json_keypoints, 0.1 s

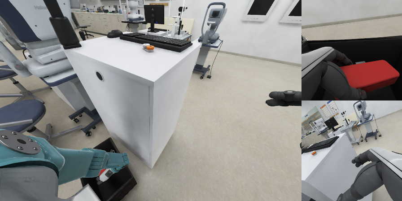R 480 -70 954, -11 90 -42, 99 6 -14, 96, tips 15 -12 123, 21 106 124, 4 106 125. L 229 417 220, -7 58 -81, 99 11 0, 56, tips 15 -9 124, 21 -80 125, 4 -81 125. Camera 284 48 1072, 59 42 -69, 58 -82 0
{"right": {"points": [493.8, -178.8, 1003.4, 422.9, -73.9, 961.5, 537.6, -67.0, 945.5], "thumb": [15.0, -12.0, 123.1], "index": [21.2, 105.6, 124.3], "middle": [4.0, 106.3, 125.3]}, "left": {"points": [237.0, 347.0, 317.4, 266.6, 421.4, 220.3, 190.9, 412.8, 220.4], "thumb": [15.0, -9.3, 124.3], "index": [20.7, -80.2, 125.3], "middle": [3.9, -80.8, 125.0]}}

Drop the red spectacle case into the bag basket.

{"right": {"points": [493.7, -178.7, 1003.3, 422.9, -73.8, 961.4, 537.6, -67.0, 945.4]}, "left": {"points": [236.5, 347.7, 320.3, 258.6, 421.4, 223.3, 197.8, 414.5, 223.4], "thumb": [16.0, -21.3, 123.3], "index": [20.7, -72.2, 124.3], "middle": [3.9, -76.8, 124.0]}}
